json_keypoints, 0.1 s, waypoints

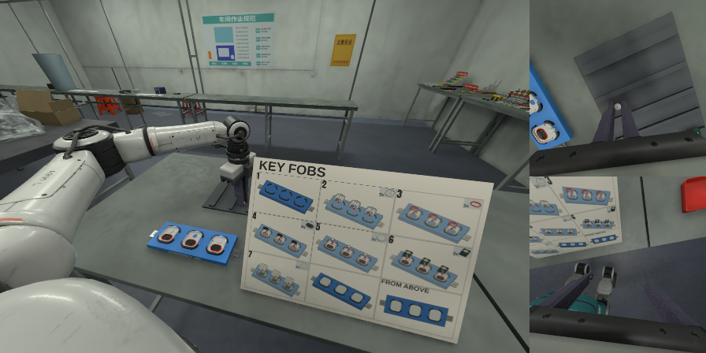R 300 -200 1072, 0 0 -100, 0 -100 0, 128. L 497 357 841, 0 0 -100, 100 7 0, 15. Base. Camera 145 47 1263, 70 44 -57, 53 -85 0
{"right": {"points": [300.3, -200.2, 1192.2, 300.3, -126.1, 1072.3, 300.3, -274.1, 1072.2]}, "left": {"points": [496.7, 356.3, 961.1, 513.8, 358.0, 841.0, 479.3, 355.7, 841.1]}, "base": [0.0, 0.0, 0.000]}

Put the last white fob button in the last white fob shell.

{"right": {"points": [300.0, -199.9, 1192.1, 300.0, -125.8, 1072.2, 300.0, -273.8, 1072.1]}, "left": {"points": [495.5, 356.4, 972.1, 511.7, 357.8, 852.1, 479.2, 355.7, 852.1]}, "base": [-0.3, 0.0, 0.000]}
